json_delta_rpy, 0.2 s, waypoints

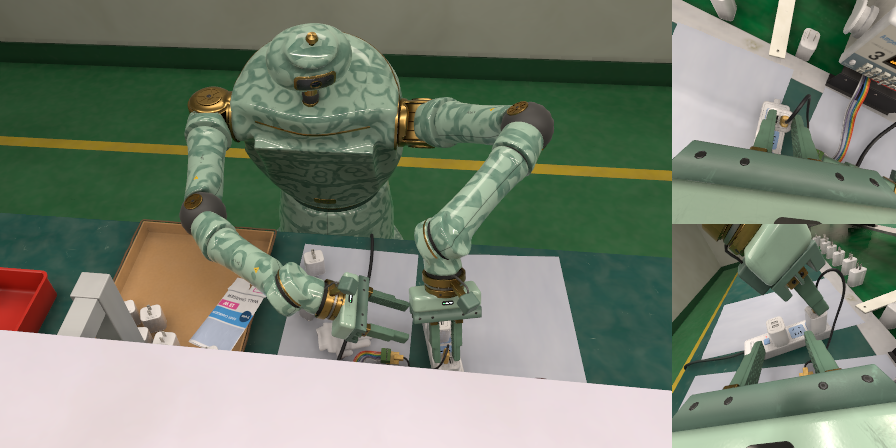R 683 221 846, -4 92 -40, 100 4 -1, 56. L 740 301 847, 47 11 -87, 21 -98 0, 22. Camera 1291 222 1776, -66 -12 -74, -12 99 -4

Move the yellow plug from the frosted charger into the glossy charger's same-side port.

{"right": {"position": {"x": -0.1, "y": -0.1, "z": 0.3}}, "left": {"position": {"x": 0.4, "y": 0.1, "z": 0.3}, "grip": 0.31}}
